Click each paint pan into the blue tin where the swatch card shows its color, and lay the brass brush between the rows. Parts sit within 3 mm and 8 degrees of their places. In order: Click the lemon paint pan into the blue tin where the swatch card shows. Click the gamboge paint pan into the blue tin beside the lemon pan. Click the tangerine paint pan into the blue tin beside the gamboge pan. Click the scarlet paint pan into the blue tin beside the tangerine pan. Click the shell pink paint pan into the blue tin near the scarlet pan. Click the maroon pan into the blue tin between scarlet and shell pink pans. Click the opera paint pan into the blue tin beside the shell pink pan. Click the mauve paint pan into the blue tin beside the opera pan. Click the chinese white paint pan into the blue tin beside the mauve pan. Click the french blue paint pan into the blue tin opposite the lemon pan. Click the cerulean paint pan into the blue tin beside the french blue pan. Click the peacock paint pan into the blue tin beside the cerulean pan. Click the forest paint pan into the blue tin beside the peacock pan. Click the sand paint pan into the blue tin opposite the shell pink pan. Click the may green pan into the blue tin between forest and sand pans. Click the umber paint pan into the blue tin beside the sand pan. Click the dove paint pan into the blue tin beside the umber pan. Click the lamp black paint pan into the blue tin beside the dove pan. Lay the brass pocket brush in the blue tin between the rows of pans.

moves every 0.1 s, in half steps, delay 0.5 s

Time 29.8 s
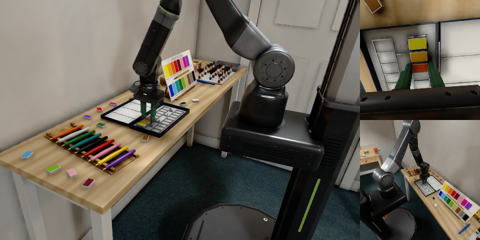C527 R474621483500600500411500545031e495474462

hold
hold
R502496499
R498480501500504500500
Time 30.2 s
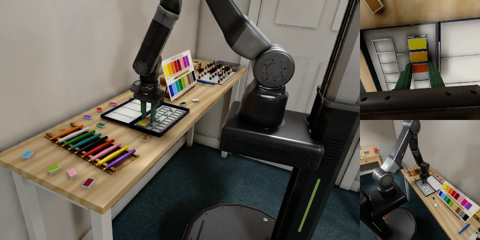C527 R474620483499600499410500545031e495474462

R491462505500510500507
R463450516500520500500
R431450528500528500500
R408464535500532500500
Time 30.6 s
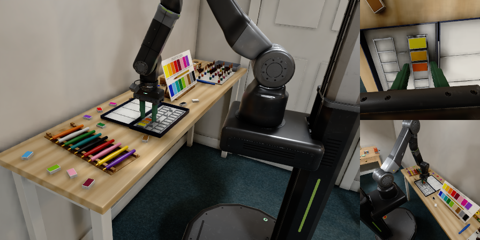C527 R474620482499600500410500544041e495473462

R399482539500532500500
R395494541500534500500
R395500541500534500500
R397504540500532500500
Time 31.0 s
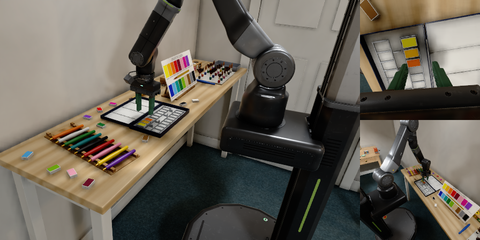C527 R468612485499600500415500553048e500469462

R399510539500532500500
R412520533501530502500
R430530526501526502500
R459530517501518502500
